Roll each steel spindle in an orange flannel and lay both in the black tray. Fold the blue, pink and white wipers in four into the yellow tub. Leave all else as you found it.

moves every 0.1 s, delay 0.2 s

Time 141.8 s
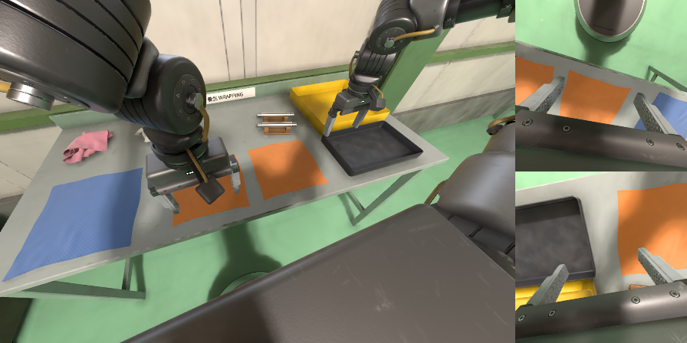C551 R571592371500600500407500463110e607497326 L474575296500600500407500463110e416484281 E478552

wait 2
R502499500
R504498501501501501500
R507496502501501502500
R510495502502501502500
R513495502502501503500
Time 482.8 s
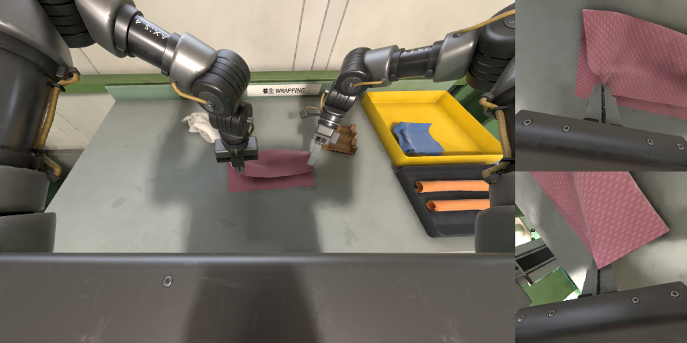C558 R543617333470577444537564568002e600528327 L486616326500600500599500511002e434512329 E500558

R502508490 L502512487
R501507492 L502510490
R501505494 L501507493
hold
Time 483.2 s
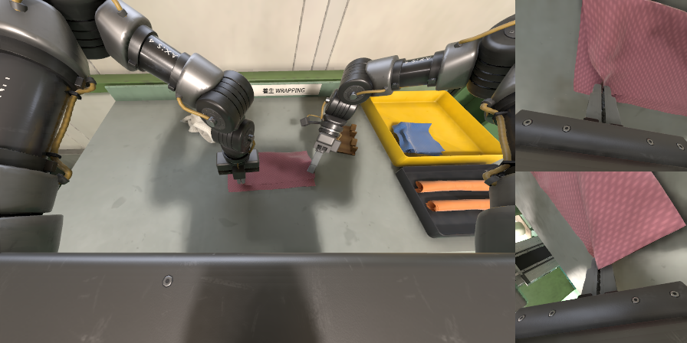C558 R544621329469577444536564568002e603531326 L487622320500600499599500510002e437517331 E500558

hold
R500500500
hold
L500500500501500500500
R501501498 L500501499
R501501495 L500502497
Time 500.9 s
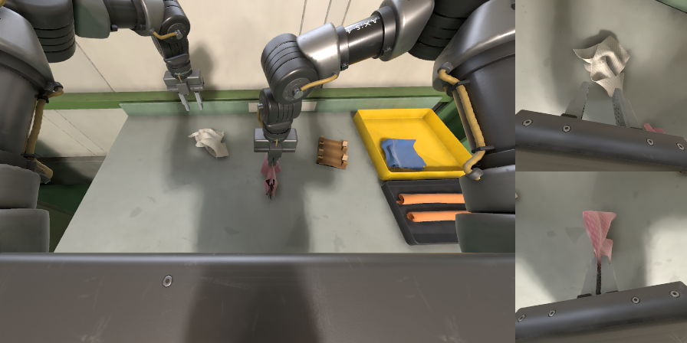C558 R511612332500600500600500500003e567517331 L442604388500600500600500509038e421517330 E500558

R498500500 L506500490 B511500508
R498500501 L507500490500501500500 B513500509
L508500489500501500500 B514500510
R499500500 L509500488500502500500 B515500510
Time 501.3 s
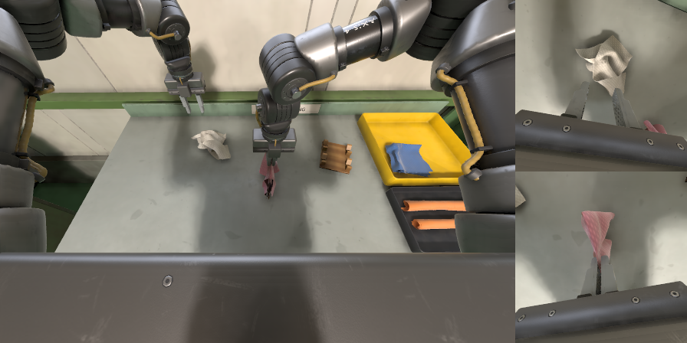C558 R510612332500600500600500501003e566517331 L444604385500600500600500508038e418516330 E500558

R499500500500499500500 L510500487500502500500 B515500510
L512499487500502500500 B516500511
R499499500 L511500487500502500500 B516500511
L511500487500502500500 B517500512
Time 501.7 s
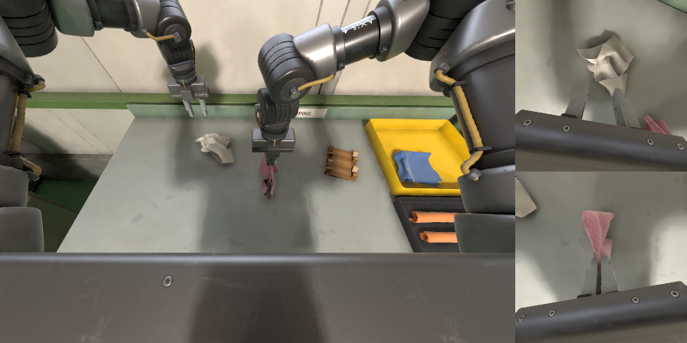C558 R510612332500600500600500501003e566517331 L447604380500600500600500506038e416514328 E500558

L511500486500502500500 B517500512
L511500486499502500500 B517500511
L512499487499502500500 B516500511
L512499487500502500500 B515500511
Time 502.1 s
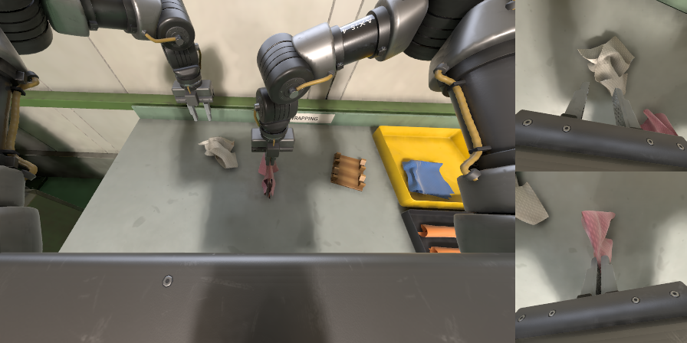C558 R510611332500600500600500501003e566517331 L452604374500600501600500503038e415513328 E500558

L511500488500502500500 B515500510
R501500499 L511500488500502500500 B514500509
L511500490500503500500 B513500509
L509500490 B512500508
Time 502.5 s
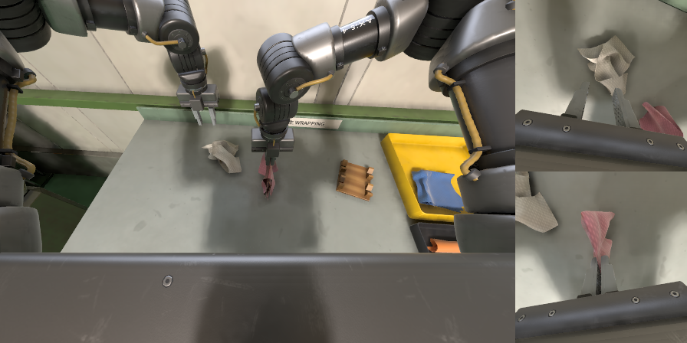C558 R510611332500600500600500501003e566517331 L457604369500600500600500500038e415513328 E500558

R501499499 L509499491500502499500 B511500507
R501499499500501500500 L508499492 B510500506
R501499499 L507499494500501500500 B508500506
R502500499 L506500495 B506500504
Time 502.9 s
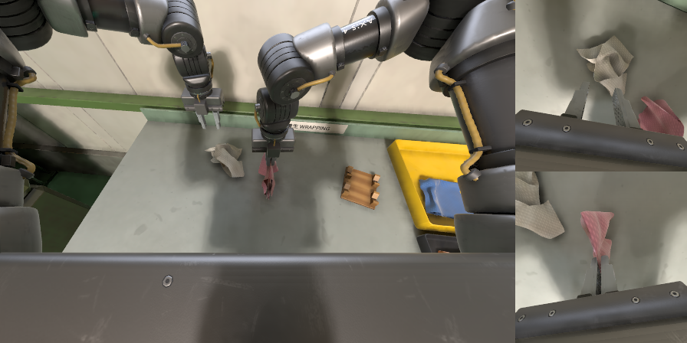C558 R510612332500600500600500501003e566517331 L461604365500600500600500497038e416512327 E500558

L505500496500501500500 B504500503
R503500499 L505499497 B503500501
L504499499500501500500
R502500500500501500500 L503500500
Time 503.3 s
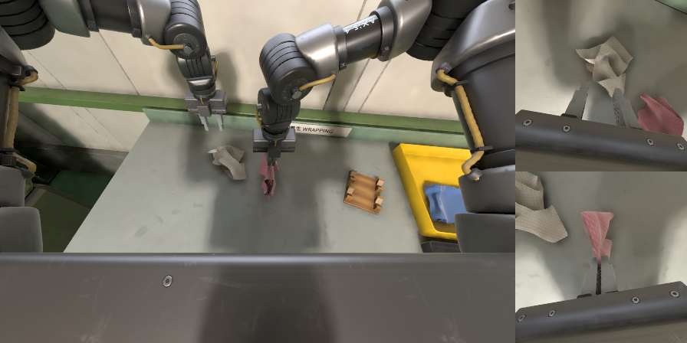C558 R511612332500600500600500500003e567517331 L464604362500600500600500495038e417512327 E500558

R502499500 L503500501500501500500
hold
hold
hold
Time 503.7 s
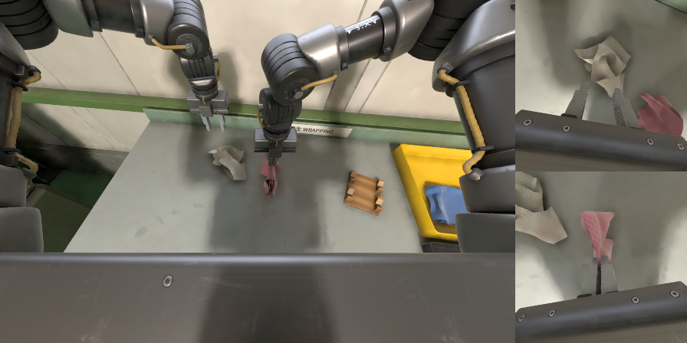C558 R512612332500600500600500499003e568517331 L465604363500600500600500494038e418512328 E500558

hold
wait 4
R509498501
R519495503
R530492506500501500500
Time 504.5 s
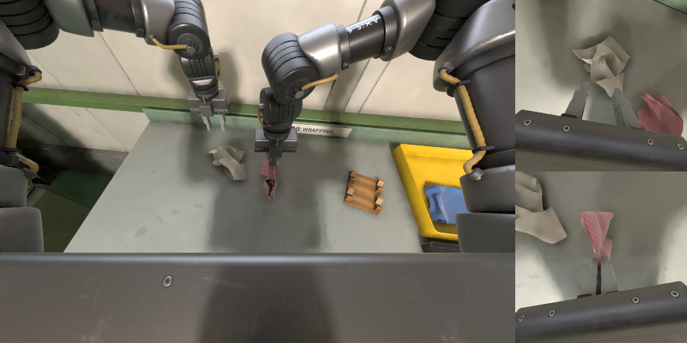C558 R512611332500600500600500499003e568517331 L465604363500600500600500494038e419512328 E500558

R537490507500502500500
R540489507
R539489507500501500500
R539490508500501500500
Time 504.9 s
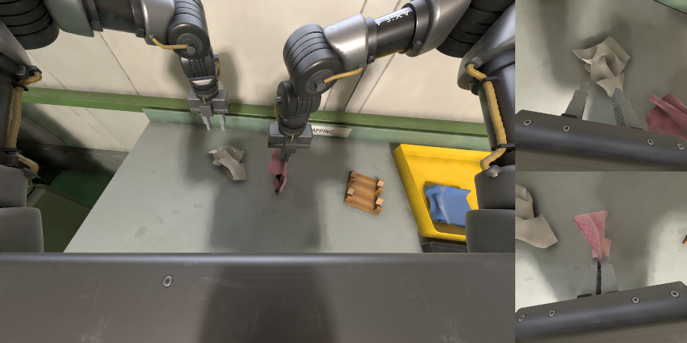C558 R523608334500600500600500498003e579515329 L465604363500600500600500494038e419512328 E500558

R539490508500501499500e534492486
R540490507500501499500e533491484
R540489507500502500500
R540490507
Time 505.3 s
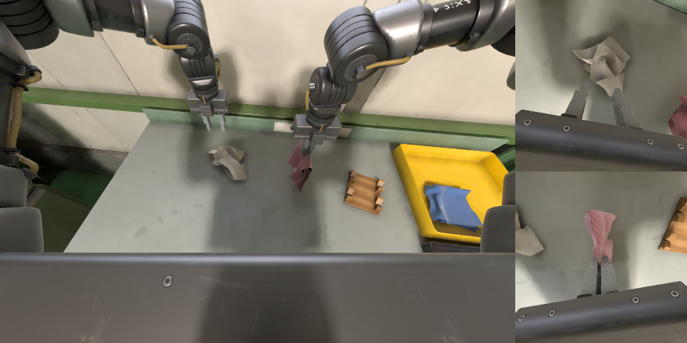C558 R539604337500600500600500497003e595513324 L465604363500600500600500494038e418512328 E500558

R540491508500501499500
R540493508500501498500e524494483
R541494507500501497500e519487481
R541496507500501497500e518489482
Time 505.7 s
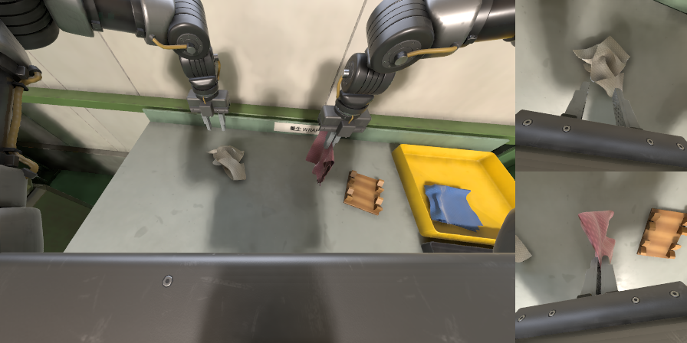C558 R556600340500600500600500495003e609511317 L465604363500600500600500494038e418512328 E500558

R541497506500501496500
R542498507500501496500
R542499507500500496500
R542499507499500496500
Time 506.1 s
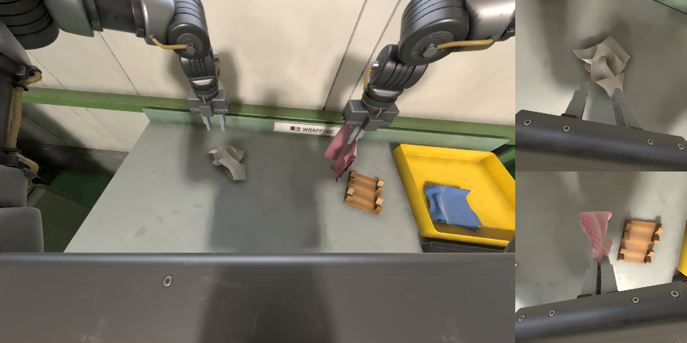C558 R573598343504600500600496493003e617508309 L465604363500600500600500494038e419512328 E500558

R542498506499501495500
R541498506500501496500e511499489
R541498506500500496500
R542498507500500496500
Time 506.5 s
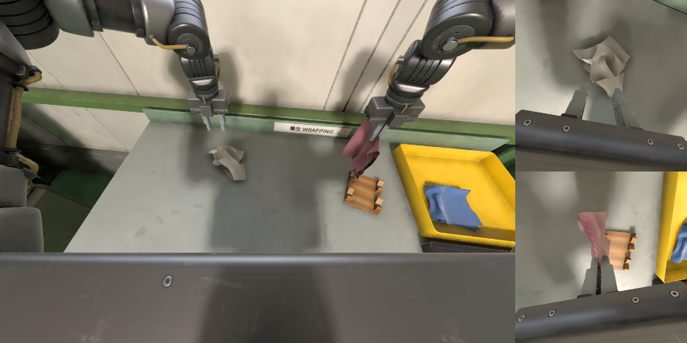C558 R591598346509600498599491492003e624509304 L465604363500600500600500494038e418512328 E500558

R542498507500501495500
R542498507500501496500
R542498507500500496500
R542499505500501495500
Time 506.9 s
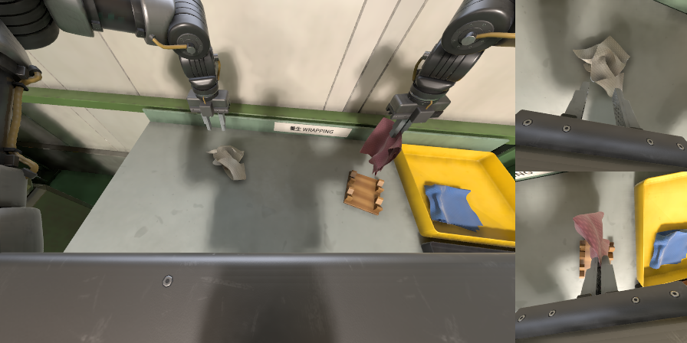C558 R609597349514599498599486491003e628510300 L465604363500600500600500494038e418512328 E500558

R542499504500501493500e502500498
R543500502499501492500e500499499
R543500501499501491500
R544501499499501490500
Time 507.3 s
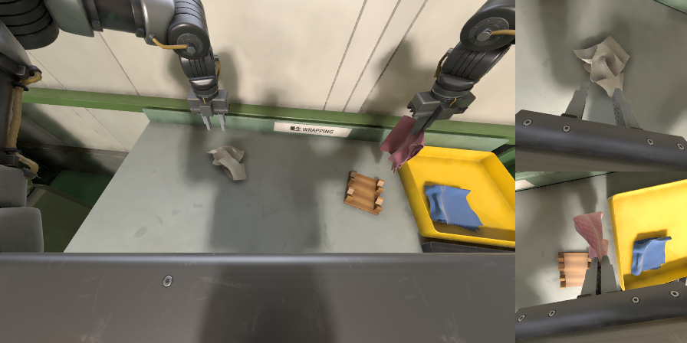C558 R627597351521598497597479490003e631511298 L465604363500600500600500494038e418512328 E500558

R544502498499501489500
R544502498499501489500
R543502498499501489500
R543502497500501489500
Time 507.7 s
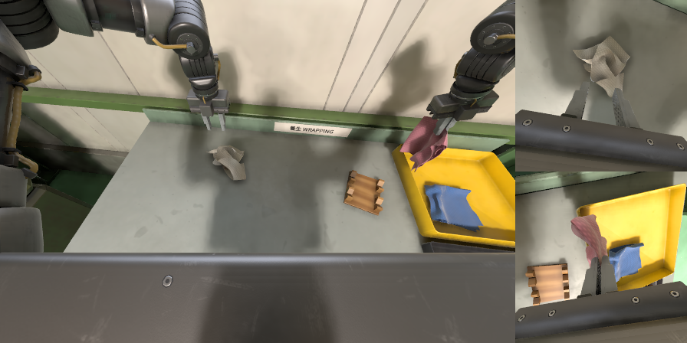C558 R645597351534594495593466489003e631512298 L465604363500600500600500494038e418512328 E500558

R543503497500500491500
R542504497500500494500
R542505496500500496500e511517497
R541507496e513520494
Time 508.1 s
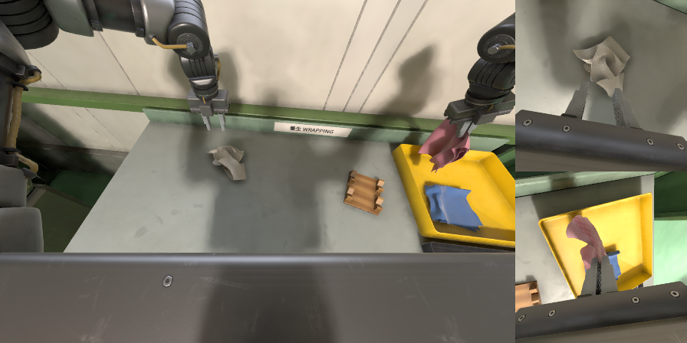C558 R663598349546588494588453489003e633515298 L465604363500600500600500494038e419512328 E500558

R541508495e513522494
R540508495e510520496
R539507495e508520498
R539508495e505520501
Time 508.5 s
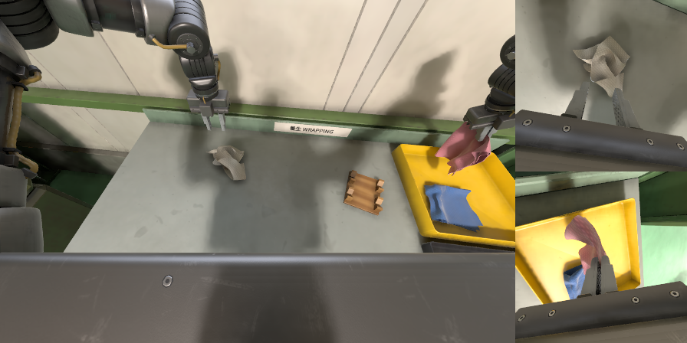C558 R681601348549587493586451489003e638523296 L465604363500600500600500494038e418512328 E500558

R538511495e503524504
R534514496e500525508
R529516496e497525511
R520515498
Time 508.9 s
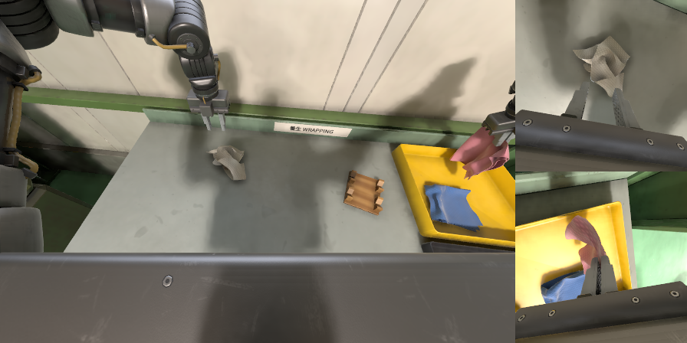C558 R698605346549587493586451489003e640532297 L465604363500600500600500494038e418512328 E500558

R513512499
R506507500
R502502500
hold
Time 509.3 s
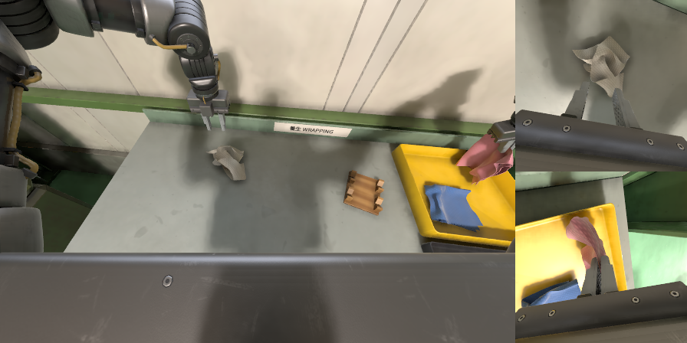C558 R707612344549587493586450489003e638541300 L465604363500600500600500494038e418512328 E500558

hold
hold
R499499500
hold
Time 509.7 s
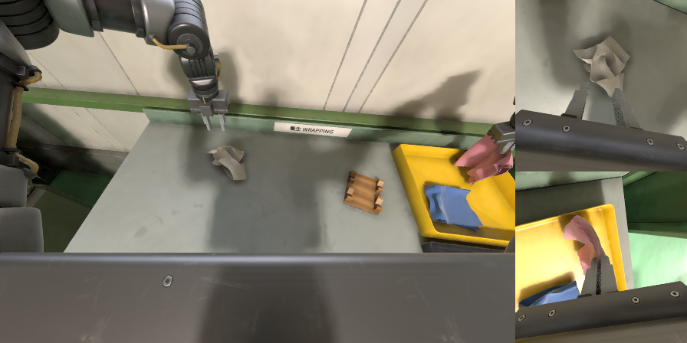C558 R708612344549587494586450489003e638541301 L465604363500600500600500494038e418512328 E500558

R499499500
hold
hold
hold
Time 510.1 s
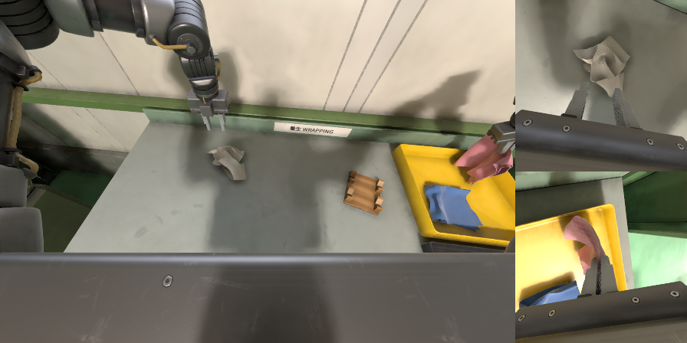C558 R707612344549587494586450489003e638541301 L465604363500600500600500494038e418512328 E500558

hold
hold
R497505500
R493510500
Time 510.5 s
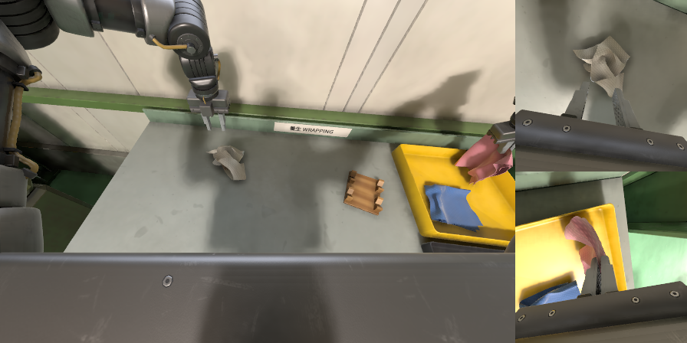C558 R707612344549587494586450489003e638541301 L465604363500600500600500494038e418512328 E500558

R487514501500501499500
R483514501
R479514502500500500500
R477512503
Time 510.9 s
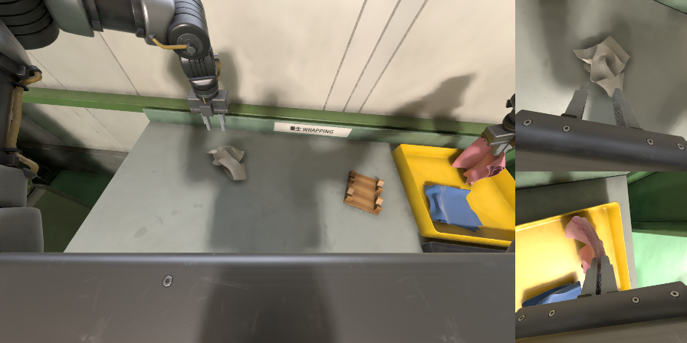C558 R704616345550586493586450488003e639542299 L465604363500600500600500494038e418512328 E500558

R476511503
R476511503
R476511503
R477511503
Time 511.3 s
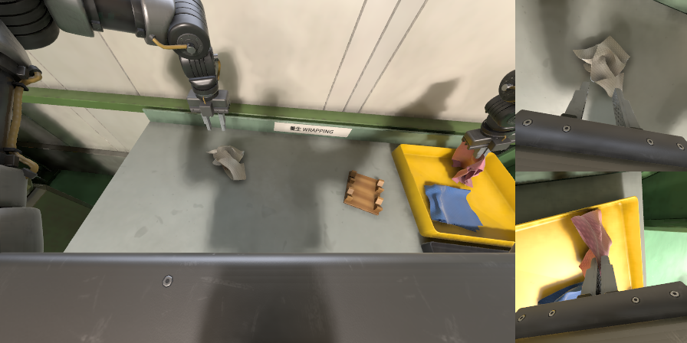C558 R695621346550586494586450488003e641542297 L465604363500600500600500494038e418512328 E500558

R477512503
R477512502500500501500
R476512503500500502500
R476512503500500503500
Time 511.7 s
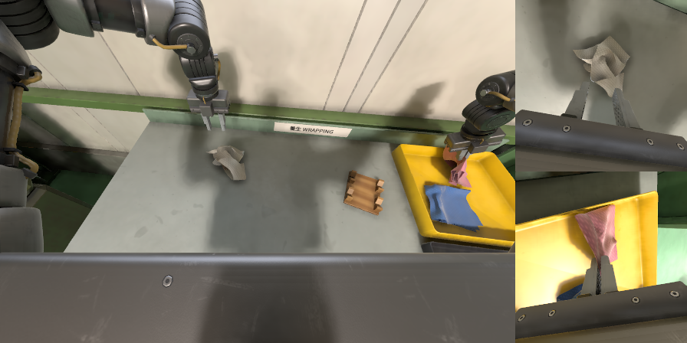C558 R686626347550586494586450488003e641544297 L465604363500600500600500494038e418512328 E500558

R477512503500500503500
R477512503500500504500
R476512503
R476511503500500502500
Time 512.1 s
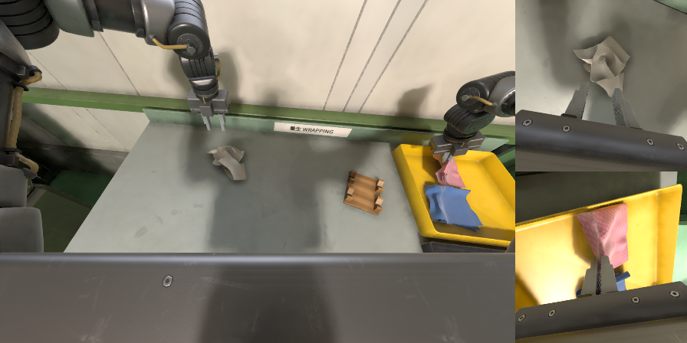C558 R676631348547588494587453488003e640545298 L465604363500600500600500494038e418512328 E500558

R476511503
R477510503500500501500
R478509502
R480508503
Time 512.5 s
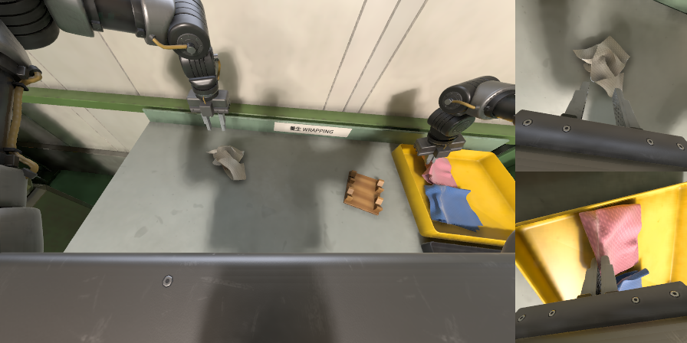C558 R666636350544590494589455488003e638547301 L465604363500600500600500494038e418512328 E500558

R485506502
R490504501
R494502500
hold
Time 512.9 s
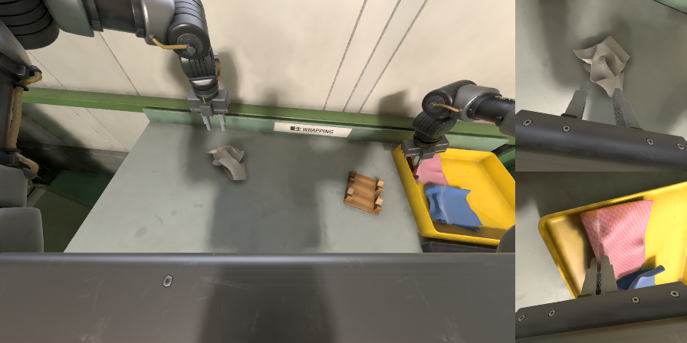C558 R658640351544590494589456488003e636549303 L465604363500600500600500494038e418512328 E500558

R500500500
hold
R500500500500500500510
R499499500500500500505
R499498500500500500509
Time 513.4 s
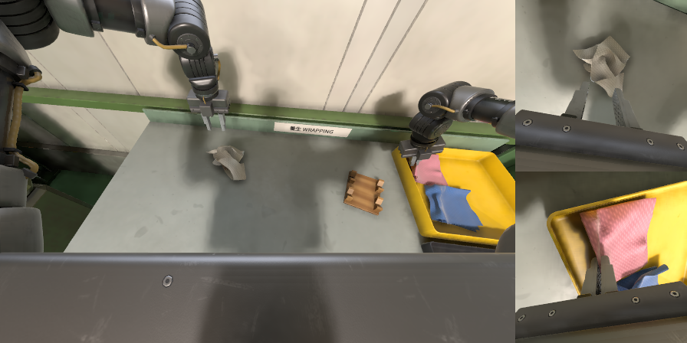C558 R656641351544590494589456488003e636550304 L465604363500600500600500494038e418512328 E500558

R499498500
R498498500500500500506
R497496500e499493502
R496493500500500500503e498491501
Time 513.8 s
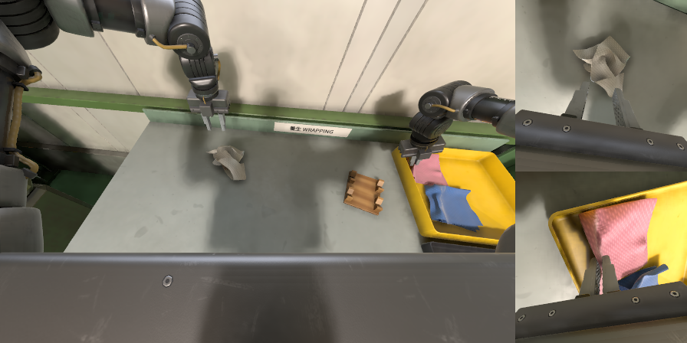C558 R656640351543590494589456488010e636549304 L465604363500600500600500494038e418512328 E500558

R495492500e499493501
R493492500e499494501
R492488501e498489502 Le500499500
R490484502e497485502
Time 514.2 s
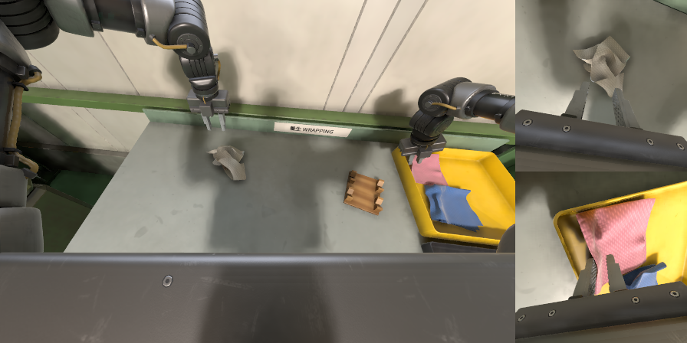C558 R654638351544590494589456488018e635547304 L465604363500600500600500494038e419512328 E500558

R489482502e496485503
R488481501500500500503e495483504
R491478497e498481500
R493476493500500500504e500476496
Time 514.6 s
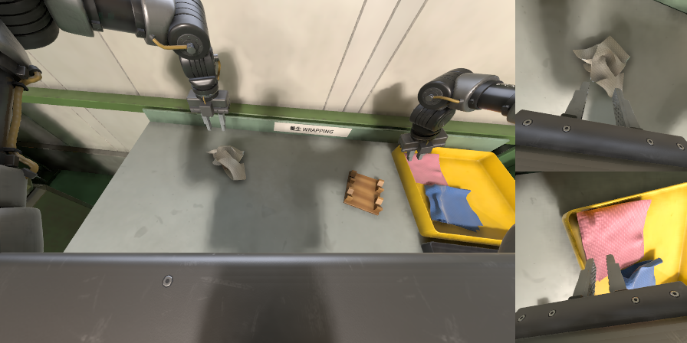C558 R650632352543590494589456488018e634541305 L465604363500600500600500494038e419512328 E500558

R494475491e501476494
R493474492e500476494
R493474492e501479493
R494476492e500481494
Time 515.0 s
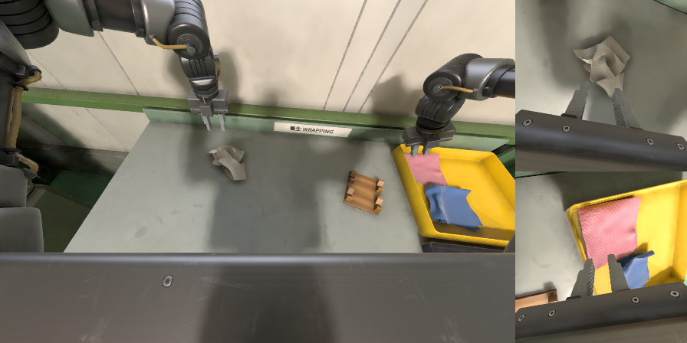C558 R647622350544590494589456488022e634532304 L465604363500600500600500494038e418512328 E500558

R496485494500501500503
hold
hold
hold
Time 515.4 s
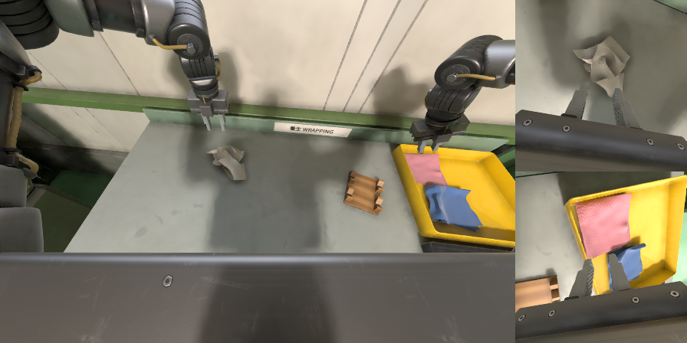C558 R645613347544590494589456488025e634525301 L465604363500600500600500494038e419512328 E500558

hold
R507504494500500503496
R515509487501499508489
R525516480502500512500
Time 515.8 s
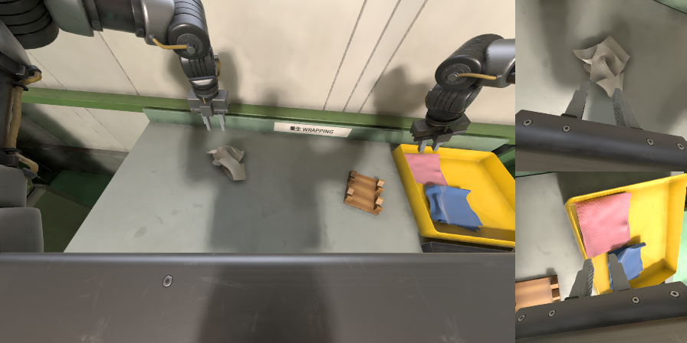C558 R645613347543590494589456487025e634525301 L465604363500600500600500494038e418512328 E500558

R531520475502500515495
R533523473502500516500
R530523474502499516500
R522525476502499515500
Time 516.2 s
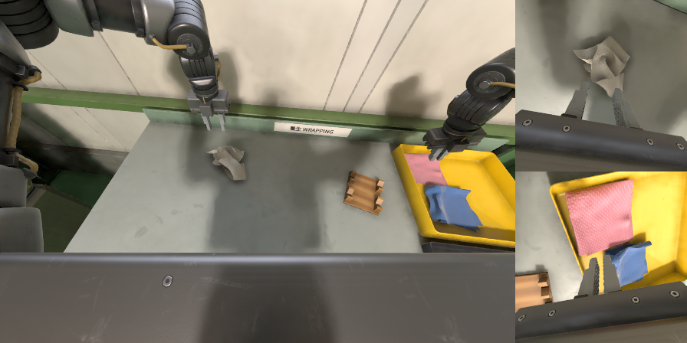C558 R654619339529596496595470487008e645530288 L465604363500600500600500494038e418512328 E500558

R515525478502500514500
R509522482502500511500e510520479
R506517487501500507503e507517485
R503509493501500504503
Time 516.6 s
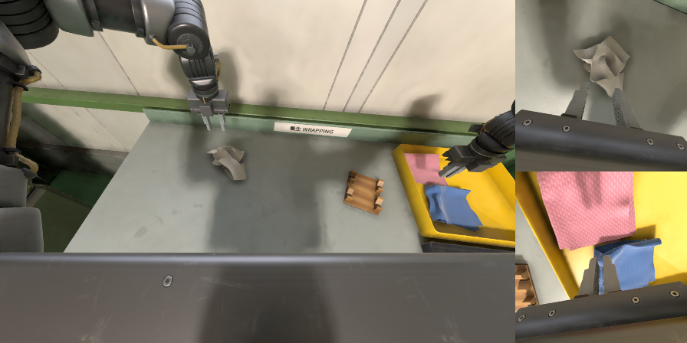C558 R664629329507600498599493487008e653538274 L465604363500600500600500494038e418512328 E500558

R500503498500500501503
R499499500500500500503
R499499500500500500497
hold
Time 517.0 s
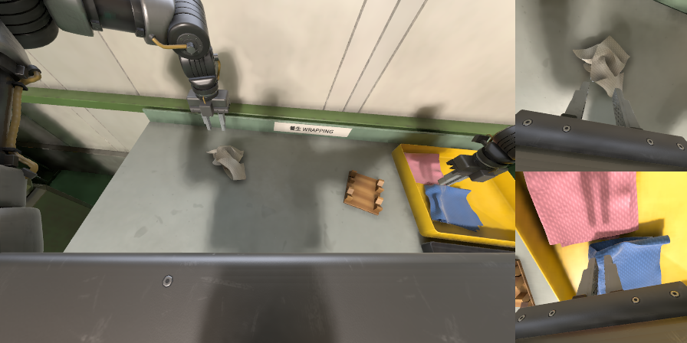C558 R665634325500600500599500487011e655542270 L465604363500600500600500494038e418512328 E500558

hold
hold
hold
hold
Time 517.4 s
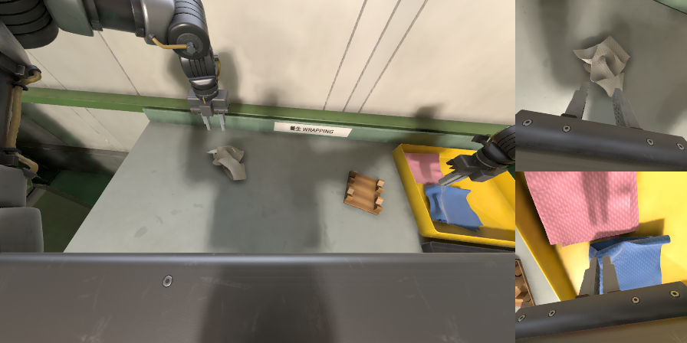C558 R665634325500600500599500487007e655542270 L465604363500600500600500494038e418512328 E500558

R499501500
R499502500
R499504500
R499505500
R498505499
R498505500
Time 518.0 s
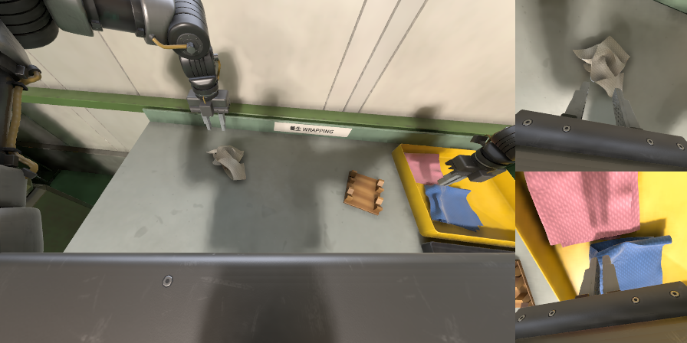C558 R665635326500600500599500487007e655543270 L465604363500600500600500494038e418512328 E500558

R499505500
R499505500
R498506499
R498506500
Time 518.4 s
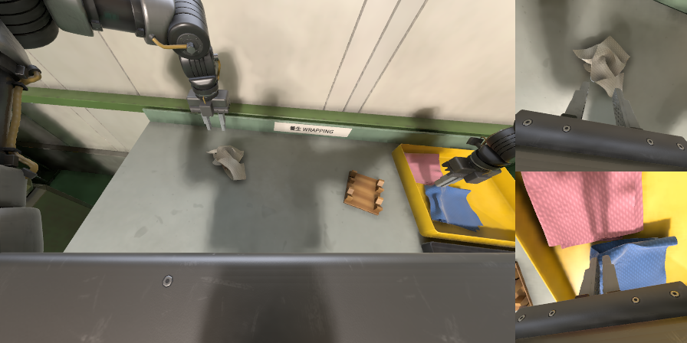C558 R664637326500600500599500487007e655543271 L465604363500600500600500494038e419512328 E500558

R498505500e501505500
R498505500500501500497e500506500
R499506499
R498505500500500500505
